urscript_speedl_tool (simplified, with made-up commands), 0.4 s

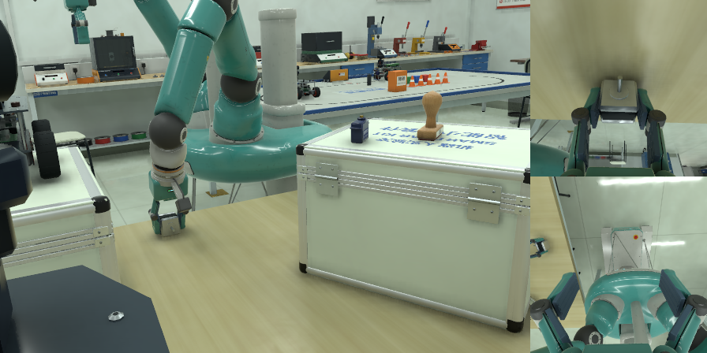R -462 12 1265, 0 100 0, -44 0 90, 96. L -229 395 986, -15 94 30, -90 0 -43, 41. Camera 420, -1 29 96, 100 5 0

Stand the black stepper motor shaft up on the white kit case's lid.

right: speedl(in_tool([0.000, 0.000, 0.000, 0.00, 0.00, 0.00]), a=5)
right: rq_move(0)
left: speedl(in_tool([-0.006, -0.001, -0.021, 0.00, 0.00, 0.00]), a=5)
left: rq_move(186)
